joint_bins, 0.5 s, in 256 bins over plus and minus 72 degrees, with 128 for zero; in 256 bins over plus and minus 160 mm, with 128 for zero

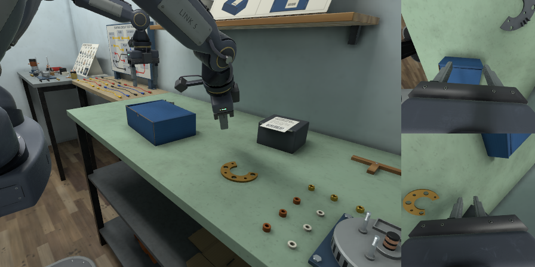R joints 36 37 29 92 -19 31 27, 583 -283 106, 43 32 -85, 44 74 50, 25. L joints -4 42 11 76 -29 69 -66, 553 150 152, 0 0 -100, 100 -1 0, 75. Torso joints 545. Base. Camera 171 -731 315, 55 74 -38, 80 -60 0

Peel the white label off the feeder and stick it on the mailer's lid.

150 139 140 133 102 72 172 58 128 128 128 128 128 128 128 173 129 128 128 128
